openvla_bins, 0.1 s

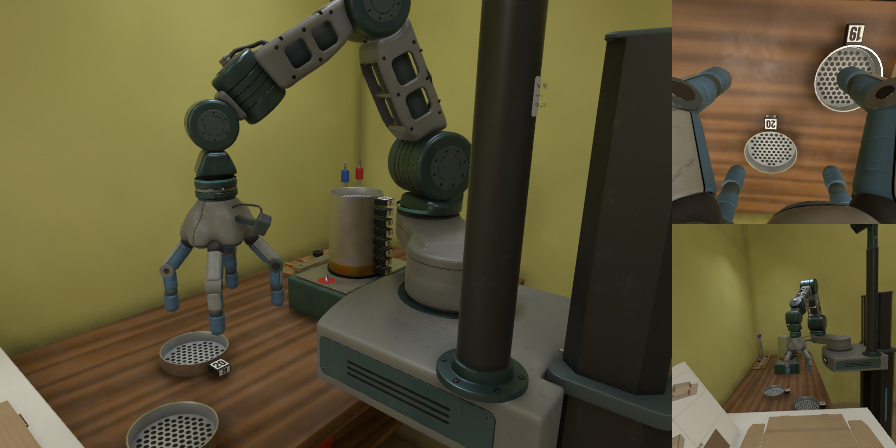R -169 114 723, 1 96 26, -100 4 -8, 138, tips 0 -78 157, 79 0 158, 0 79 157, -79 0 158. Base. Camera 478, 0 -97 -26

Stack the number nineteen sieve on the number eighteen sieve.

119 143 117 128 128 128 219 128 128 128 128 128 128 128 128 128 128 128 128 128 128 128
